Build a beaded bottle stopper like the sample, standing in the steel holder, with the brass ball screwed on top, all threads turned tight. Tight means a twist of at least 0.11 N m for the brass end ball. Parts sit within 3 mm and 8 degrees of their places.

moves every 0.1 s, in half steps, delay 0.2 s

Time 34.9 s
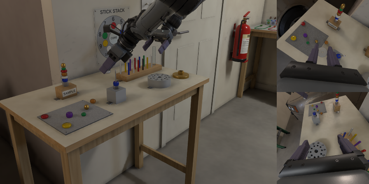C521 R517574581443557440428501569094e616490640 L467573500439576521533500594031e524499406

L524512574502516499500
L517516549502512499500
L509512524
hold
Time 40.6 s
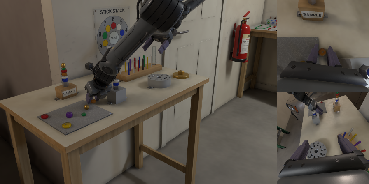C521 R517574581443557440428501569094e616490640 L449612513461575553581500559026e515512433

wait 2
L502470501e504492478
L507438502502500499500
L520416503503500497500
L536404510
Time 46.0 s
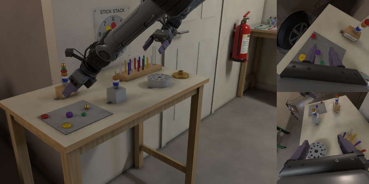C521 R517574581443557440428501569094e616490640 L434590480437572527536497593042e519499410

L411536487497470503500
L439544493498478501500
L472546496498488501500
L493532496
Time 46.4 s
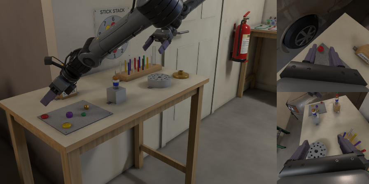C521 R517574581443557440428500569094e616490640 L411598477431572509513499599042e513508428

hold
L500500500
hold
hold
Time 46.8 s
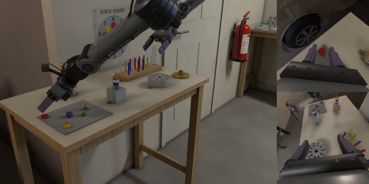C521 R517574581443557440428501569094e616490640 L409603476431572506509500600042e511511437

hold
hold
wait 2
L492518502
L486532502
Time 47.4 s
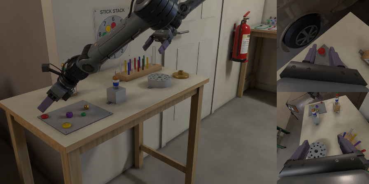C521 R517574581443557440428501569094e616490640 L409603476431572507510500600042e512511437

L488530503
L494524500
L498520499
L498516501
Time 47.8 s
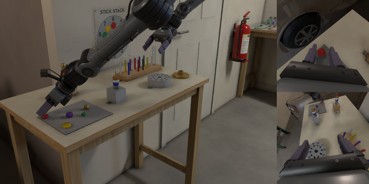C521 R517574581443557440428500569094e616490640 L407608477431572507510500600042e510512444

L500510500
L500504500
hold
L498500501500500500477
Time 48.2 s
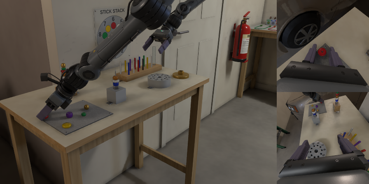C521 R517574581443557440428501569094e616490640 L407612477431572507510500600042e509513450

L500500500
hold
hold
hold
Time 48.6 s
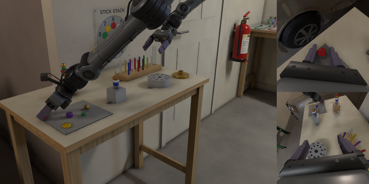C521 R517574581443557440428501569094e616490640 L407612477431572507510500600041e509512450

hold
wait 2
L503474503
L511446507500504500500
L535434519500514500500
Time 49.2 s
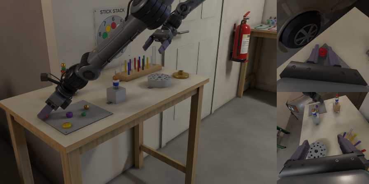C521 R517574581443557440428501569094e616490640 L407612477431572506510500600028e509513450

L559436537502522499500
L572440547502524499500e526480419
L571440550500522500500
L571444550500524500500
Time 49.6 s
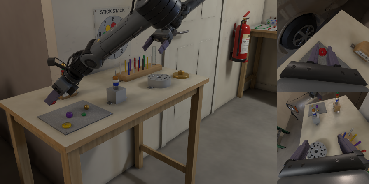C521 R517574581444557440428501569094e616490640 L416598482432572514521500598028e513509430

L573448549500524500500
L578452552502524499500
L581454555502524499500
L585460556500526500500
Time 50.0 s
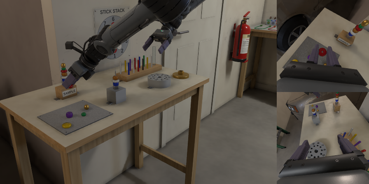C521 R517574581444557440428501569094e616490640 L432585493435572525537500593028e516503417

L586468558500526500500
L584474557500524500500
L581480555500522500500
L583486555500522500500
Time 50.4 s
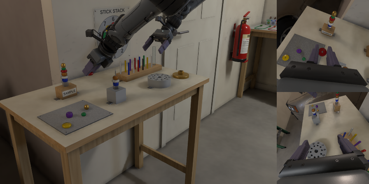C521 R517574581444557440428501569094e616490640 L451577506442572537554500584028e518499411

L585492554502522499500
L569500544502520499500
L547508532500514500500
L524506518500508500500
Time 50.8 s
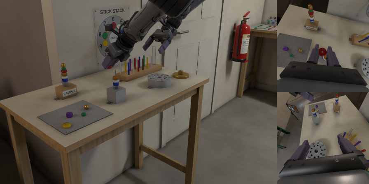C521 R517574581444557440428501569094e616490640 L469574518449572547567500574028e519500411

hold
hold
hold
hold
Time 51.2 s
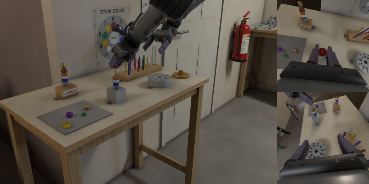C521 R517574581443557440428501569094e616490640 L474575521451572549571500571028e520502412

hold
L498500499
hold
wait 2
L500508500e509510502
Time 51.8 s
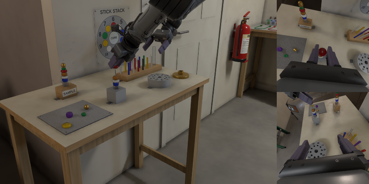C521 R517574581443557440428501569094e616490640 L473575521451572549571500571028e520501412

L500518500e510512505
L502526499
L499532498
L502532499
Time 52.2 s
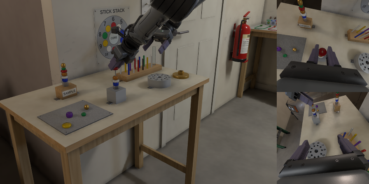C521 R517574581444557440428501569094e616490640 L473577521451572549571500571028e521503412

L502526499
L500514500
L500504500
hold
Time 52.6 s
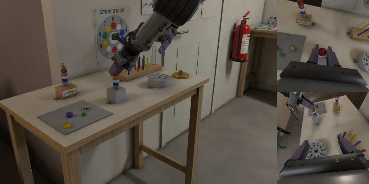C521 R517574581443557440428501569094e616490640 L474584520451572549571500571028e522505414

hold
L500500500500500500510
hold
hold
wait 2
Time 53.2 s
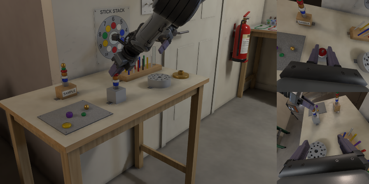C521 R517574581443557440428501569094e616490640 L473584520451572549571500571028e522506415

hold
hold
hold
L517492480500498500500
L531488455500496500500
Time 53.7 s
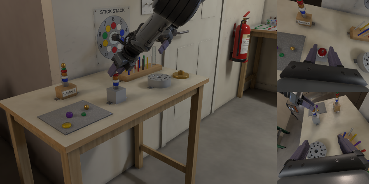C521 R517574581443557440428501569094e616490640 L473584520451572549571500571038e522506415

L510500428498488499500
L479514414498480499494
L456524415499476498500
L446534422499476498500
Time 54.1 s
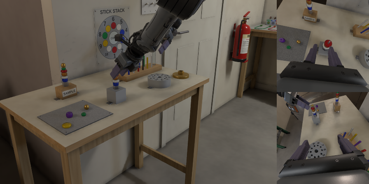C521 R517574581444557440428501569094e616490640 L476583509448573545566500575038e524501408

L433542428498474499500
L426548434497474497500
L422552442499474496500
L422552448499474498500
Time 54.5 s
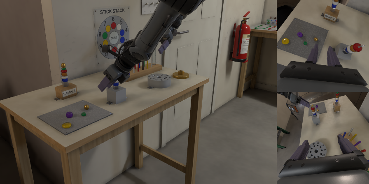C521 R517574581443557440428501569094e616490640 L463592492442574534551500586032e524498405

L436544461498478499500
L454534472498484499500
L475518485500490500500
L492504494500496500500
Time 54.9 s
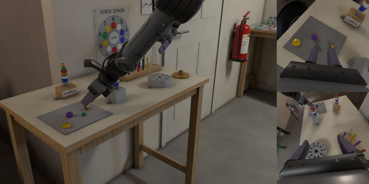C521 R517574581443557440428501569094e616490640 L448602482438575523535500594032e524503411

hold
hold
L495518504
L489534505
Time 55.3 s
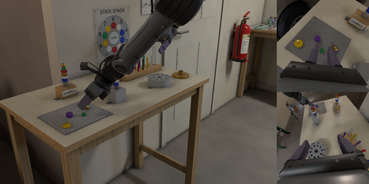C521 R517574581443557440428501569094e616490640 L446603480438575521532500595032e523505413

L489532505
L492522502
L496520499
L501518502
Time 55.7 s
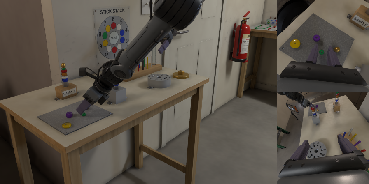C521 R517574581443557440428501569094e616490640 L444609481438575521532500595032e523508417

L500510500
hold
hold
L501500502500500500478
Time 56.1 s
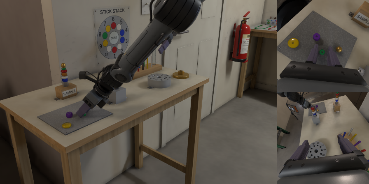C521 R517574581443557440428501569094e616490640 L444612481438575521532500595032e523510420

hold
hold
hold
hold
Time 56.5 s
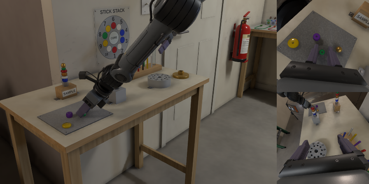C521 R517574581443557440428501569094e616490640 L444612481438575521532500595032e523510420

hold
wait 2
L502474501500502500500
L506446507500506500500
L515430523500512500500
